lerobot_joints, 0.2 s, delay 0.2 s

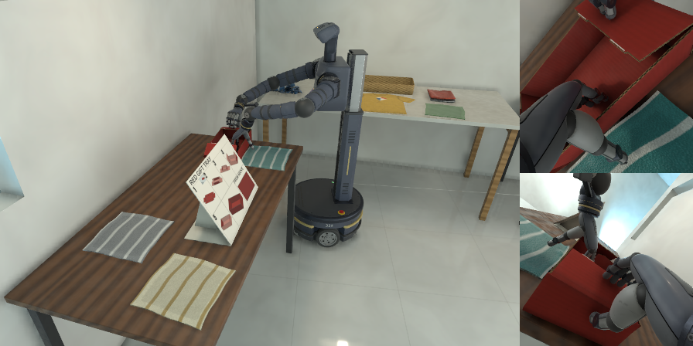R joints 70 9 -84 64 131 -26 -66, 595 178 864, 11 56 -82, 16 80 57, 60, tips 15 9 124, 21 84 125, 4 84 125, -12 84 121, -27 86 109. L joints 88 65 -104 96 82 -52 13, 537 343 810, -23 9 -97, -91 34 24, 91, tips 15 7 124, 21 -96 127, 4 -101 125, -13 -101 122, -28 -101 104. Torso joints 616. Base. Camera 375 2167 1703, 4 -87 -50, -100 -3 -1
{"right_j1.pos": 69.6, "right_j2.pos": 9.1, "right_j3.pos": -83.7, "right_j4.pos": 63.8, "right_j5.pos": 131.2, "right_j6.pos": -26.2, "right_j7.pos": -65.7, "right_grip.pos": 62, "right_thumb_x.pos": 14.9, "right_thumb_y.pos": 9.4, "right_thumb_z.pos": 124.2, "right_index_x.pos": 21.1, "right_index_y.pos": 84.1, "right_index_z.pos": 125.4, "right_middle_x.pos": 3.7, "right_middle_y.pos": 83.9, "right_middle_z.pos": 124.9, "right_ring_x.pos": -12.1, "right_ring_y.pos": 84.2, "right_ring_z.pos": 121.4, "right_little_x.pos": -27.4, "right_little_y.pos": 85.7, "right_little_z.pos": 109.5, "left_j1.pos": 88.2, "left_j2.pos": 64.8, "left_j3.pos": -103.9, "left_j4.pos": 95.8, "left_j5.pos": 82.3, "left_j6.pos": -52.2, "left_j7.pos": 13.1, "left_grip.pos": 95, "left_thumb_x.pos": 14.8, "left_thumb_y.pos": 7.5, "left_thumb_z.pos": 124.4, "left_index_x.pos": 21.0, "left_index_y.pos": -96.0, "left_index_z.pos": 127.1, "left_middle_x.pos": 4.1, "left_middle_y.pos": -101.1, "left_middle_z.pos": 125.0, "left_ring_x.pos": -12.7, "left_ring_y.pos": -100.6, "left_ring_z.pos": 122.1, "left_little_x.pos": -28.2, "left_little_y.pos": -100.9, "left_little_z.pos": 104.2, "t1.pos": 615.9, "forward.pos": 0.0, "left.pos": 0.0, "turn_left.pos": 0.0}

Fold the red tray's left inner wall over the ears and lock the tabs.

{"right_j1.pos": 76.6, "right_j2.pos": 6.3, "right_j3.pos": -92.5, "right_j4.pos": 62.6, "right_j5.pos": 127.9, "right_j6.pos": -26.3, "right_j7.pos": -55.0, "right_grip.pos": 35, "right_thumb_x.pos": 15.8, "right_thumb_y.pos": 27.3, "right_thumb_z.pos": 122.3, "right_index_x.pos": 20.4, "right_index_y.pos": 73.7, "right_index_z.pos": 124.4, "right_middle_x.pos": 3.6, "right_middle_y.pos": 78.9, "right_middle_z.pos": 124.1, "right_ring_x.pos": -12.0, "right_ring_y.pos": 77.1, "right_ring_z.pos": 121.4, "right_little_x.pos": -27.4, "right_little_y.pos": 79.7, "right_little_z.pos": 109.5, "left_j1.pos": 87.9, "left_j2.pos": 64.2, "left_j3.pos": -104.1, "left_j4.pos": 94.8, "left_j5.pos": 83.0, "left_j6.pos": -52.4, "left_j7.pos": 12.4, "left_grip.pos": 99, "left_thumb_x.pos": 14.9, "left_thumb_y.pos": 7.4, "left_thumb_z.pos": 124.4, "left_index_x.pos": 21.3, "left_index_y.pos": -100.3, "left_index_z.pos": 125.7, "left_middle_x.pos": 3.0, "left_middle_y.pos": -108.9, "left_middle_z.pos": 125.1, "left_ring_x.pos": -12.6, "left_ring_y.pos": -100.8, "left_ring_z.pos": 122.1, "left_little_x.pos": -28.2, "left_little_y.pos": -101.1, "left_little_z.pos": 104.5, "t1.pos": 615.5, "forward.pos": 0.0, "left.pos": 0.0, "turn_left.pos": 0.0}
